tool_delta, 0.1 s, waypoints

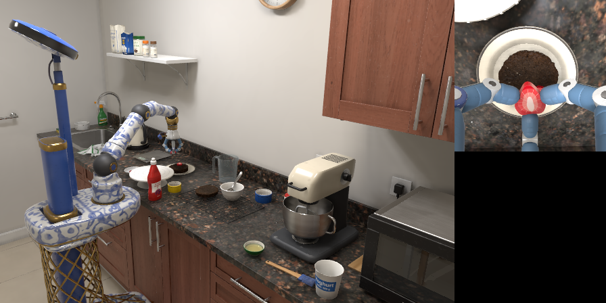R -323 744 2279, 0 100 -1, -17 1 99, 24, tips 0 -21 133, 17 10 133, -17 9 133. Base. Camera 871, 0 31 95, 100 -1 0

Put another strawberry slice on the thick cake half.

R500499500500500500485t500502499i498499499m503499498 B500510500
